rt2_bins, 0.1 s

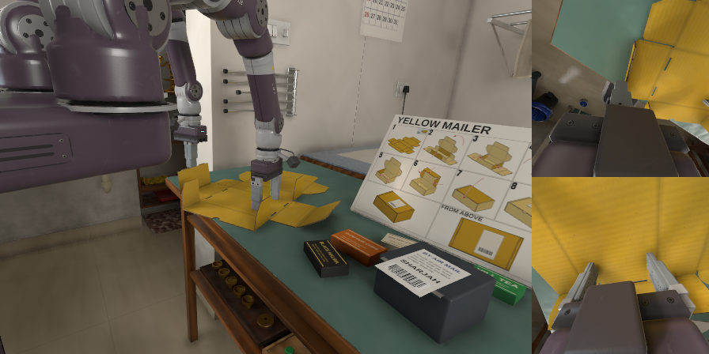R 493 -54 15, 0 0 -100, 98 20 0, 89. L 425 208 84, 0 1 -100, 22 -98 -1, 0. Base. Camera -97 -565 328, 72 63 -30, 67 -75 4

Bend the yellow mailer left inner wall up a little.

0 128 128 128 128 128 128 12 139 131 131 128 128 128 255 128 128 128
